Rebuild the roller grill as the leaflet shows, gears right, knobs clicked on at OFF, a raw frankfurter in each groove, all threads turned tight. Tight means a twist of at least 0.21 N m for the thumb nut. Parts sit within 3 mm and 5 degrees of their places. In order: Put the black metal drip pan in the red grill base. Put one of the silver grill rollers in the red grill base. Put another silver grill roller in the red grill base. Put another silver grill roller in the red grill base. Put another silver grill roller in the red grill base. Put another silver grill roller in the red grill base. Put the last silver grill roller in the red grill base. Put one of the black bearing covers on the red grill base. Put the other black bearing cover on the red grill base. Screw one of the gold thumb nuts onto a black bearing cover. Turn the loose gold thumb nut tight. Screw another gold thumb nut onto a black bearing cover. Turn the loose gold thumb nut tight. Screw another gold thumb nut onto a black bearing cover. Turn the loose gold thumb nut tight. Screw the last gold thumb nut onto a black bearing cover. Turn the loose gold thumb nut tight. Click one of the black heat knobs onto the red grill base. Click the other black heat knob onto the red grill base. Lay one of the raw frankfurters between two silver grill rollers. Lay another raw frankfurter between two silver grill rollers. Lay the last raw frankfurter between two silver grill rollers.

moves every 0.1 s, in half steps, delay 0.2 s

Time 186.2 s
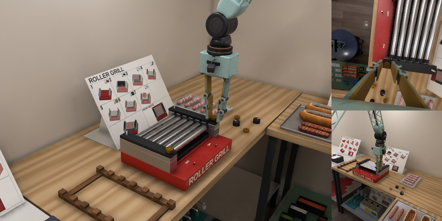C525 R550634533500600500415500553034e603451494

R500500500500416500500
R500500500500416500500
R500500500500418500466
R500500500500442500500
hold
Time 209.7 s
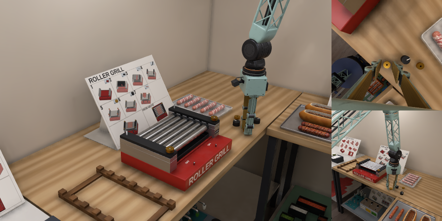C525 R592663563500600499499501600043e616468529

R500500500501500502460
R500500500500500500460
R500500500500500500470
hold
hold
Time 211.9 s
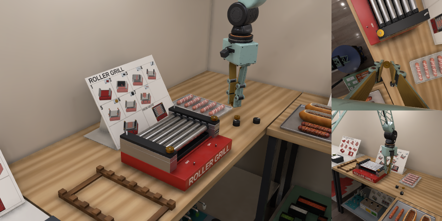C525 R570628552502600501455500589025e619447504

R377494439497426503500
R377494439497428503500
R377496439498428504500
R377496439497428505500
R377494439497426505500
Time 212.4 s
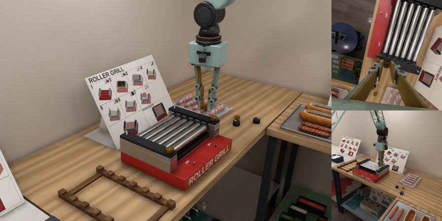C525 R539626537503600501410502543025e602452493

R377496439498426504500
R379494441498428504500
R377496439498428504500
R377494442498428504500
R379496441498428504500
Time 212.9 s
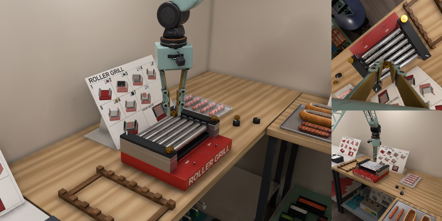C525 R507624521502600501402502478025e586460483

R381498441497428505500
R387502444497432505500
R407512456500444506500
R429518466500460506500
R459520480500476506500
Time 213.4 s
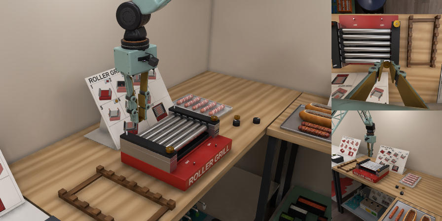C525 R480623507502600500430502428025e570473474

R481518493498488504500
hold
R500504503
hold
hold
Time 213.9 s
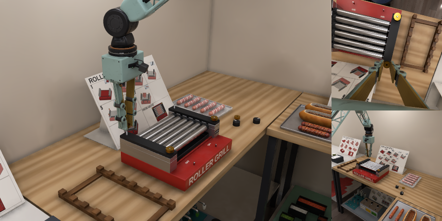C525 R470627503501600500447500415025e564480471

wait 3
R500502500
R498504501
R498506501
R498508501
R498510501
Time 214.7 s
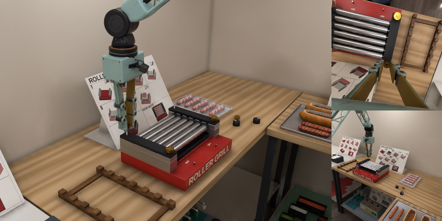C525 R470628503500600500447500415025e564480472

R498512501
R500512500
R500510500
R500510500
R500510500
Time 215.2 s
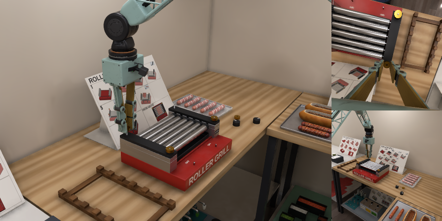C525 R469631503500600500447500415025e563481472

R500510500
R500510500
R500510500
R500500500
hold
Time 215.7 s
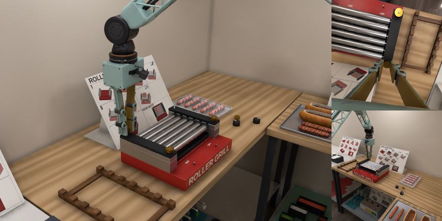C525 R469633503500600500447500415025e562483472

hold
hold
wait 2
R500500500501534502500
R500500500501570502500
R500500500500584500500
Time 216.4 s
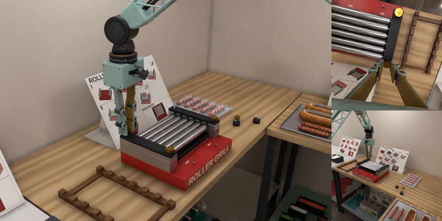C525 R469633503500600500447500415025e562483472

R500500500500584500500
R500500500500586500500
R500500500500586500500
R500500500500584500500
R500500500500584500500
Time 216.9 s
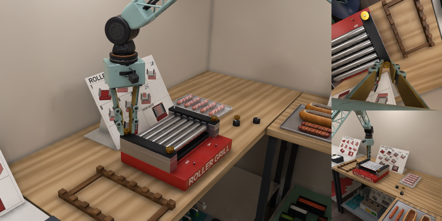C525 R470633503500600501405500470025e562482472

R500500500498584501500
R500500500498584501500
R500500500500586500500
R500500500500586500500
R500500500500584500500
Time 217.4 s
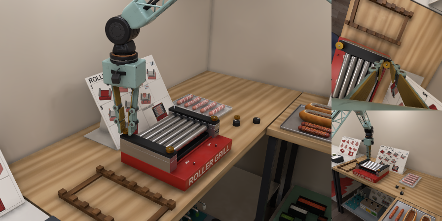C525 R470633503500600500411500545025e562482472

R500500500500584500500
R499500498500584500500
R500500500500586500500
R500500500500584500500
R500500500500584500500
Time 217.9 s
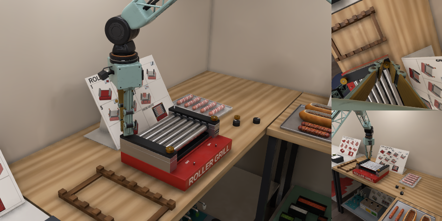C525 R470633503500600500468500595025e562482472

R500500500500584500500
R500500500500584500500
R500500500500586500500
R500500500500584500500
R500500500500584500500
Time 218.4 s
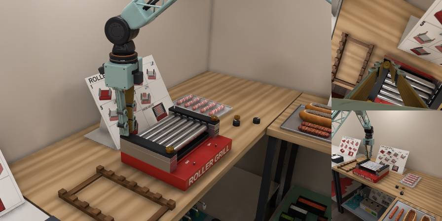C525 R470633503500600500543500590025e562482472

R500500500500584500500
R500500500501586502500
R498500501500586500500
R498500501500586500500
R500500500500584500500
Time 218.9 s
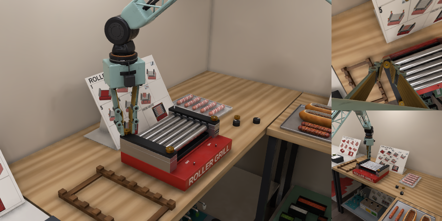C525 R470633503500600500594500535025e562482472

R500500500501584502500
R500500500500584500500
R500500500500586500500
R500500500501586502500
R500500500501586502500
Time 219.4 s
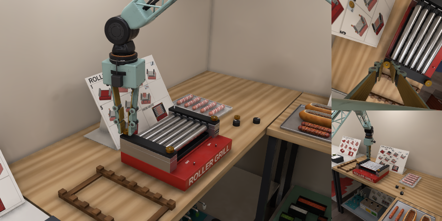C525 R469633503500600500591500459025e562483472

R500500500500584500500
R500500500500584500500
R500500500500584500500
R500500500500584500510
R500500500500566500509
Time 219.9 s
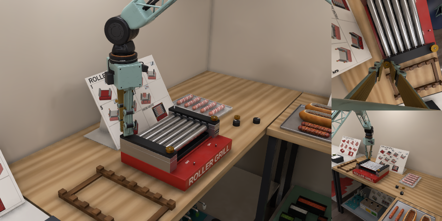C525 R469633503500600500537500407025e562483472

R500500500500532500500
hold
hold
R500500500500500500500
hold
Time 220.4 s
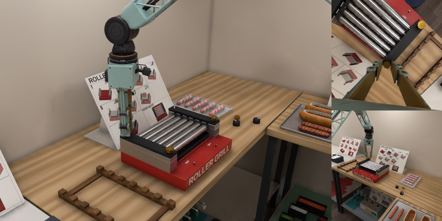C525 R469633503500600500492500400034e562483472

hold
R500500500500464500500
R500500500500430500500
R500500500500414500500
R500500500500414500500
R500500500500414500500
R500500500500414500500
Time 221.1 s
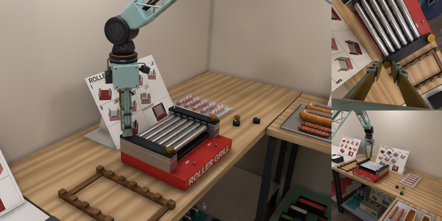C525 R469633503500600500524500403034e562483472

R500500500500414500500
R500500500500414500500
R500500500500416500500
R500500500500416500500
R500500500500414500500
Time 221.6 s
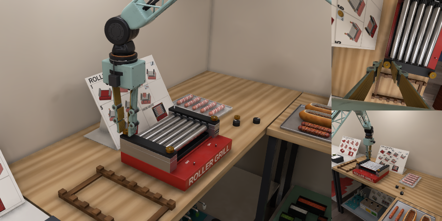C525 R469633503500600500589500455034e562483472

R500500500500414500500
R500500500500416500500
R502500499500416500500
R502500499500414500500
R500500500500414500500
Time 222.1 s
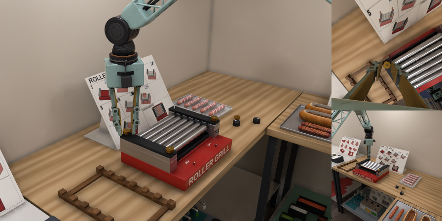C525 R469633503500600500595500531034e562482472

R500500500500414500500
R501500502500414500500
R501500502500414500500
R500500500500416500500
R499500498500416500500
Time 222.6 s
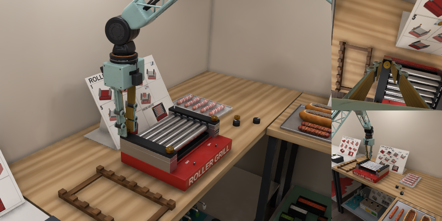C525 R470633503500600500545500589034e562482472

R500500500502414499500
R500500500502414499500
R500500500500414500500
R500500500500416500500
R500500500500416500500
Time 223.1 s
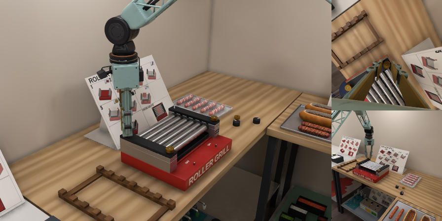C525 R470633503500600500477500597034e562482472

R500500500500414500500
R500500500500414500500
R500500500500416500500
R500500500500416500500
R501500502500414500500
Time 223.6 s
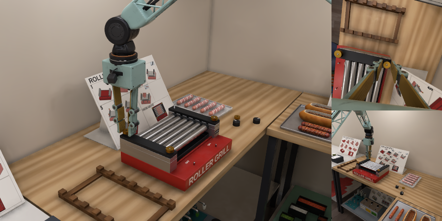C525 R470633503500600500411500546034e562482472

R500500500500414500500
R500500500500414500500
R500500500500414500500
R500498500500418500466
R500500500500444500500
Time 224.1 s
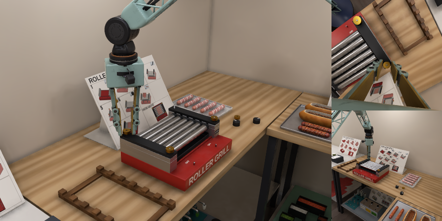C525 R470634503500600500404500470034e562482472

R500500500500476500500
hold
hold
hold
R500500500500502500500
